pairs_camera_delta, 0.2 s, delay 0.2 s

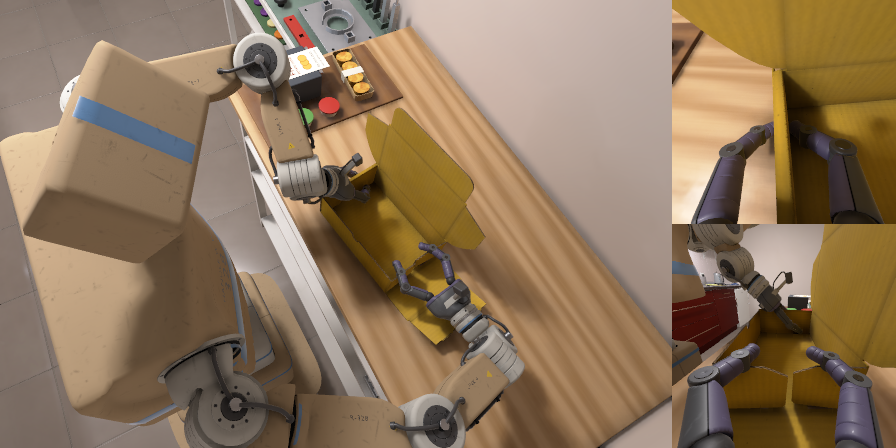R 160 69 939, -59 -71 39, 81 -50 31, 54, tips 0 -37 146, 0 34 146. L 63 -97 1074, 54 -6 84, 56 77 -31, 8, tips 0 13 145, 0 -11 147. Base. Camera 936, 6 -44 -90

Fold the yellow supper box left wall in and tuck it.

R: position x=+0 y=+5 z=+9 rotation rx=+0.5 ry=+0.4 rz=+0.2 grip=+2 thumb thumb_x=+0 thumb_y=-1 thumb_z=+0 index index_x=+0 index_y=+0 index_z=+0 | L: position x=+0 y=-2 z=+1 rotation rx=+3.4 ry=+2.6 rz=-3.2 grip=-4 thumb thumb_x=+0 thumb_y=+0 thumb_z=+0 index index_x=+0 index_y=+1 index_z=-1 | base forward=+0 left=+0 turn_left=+0.0
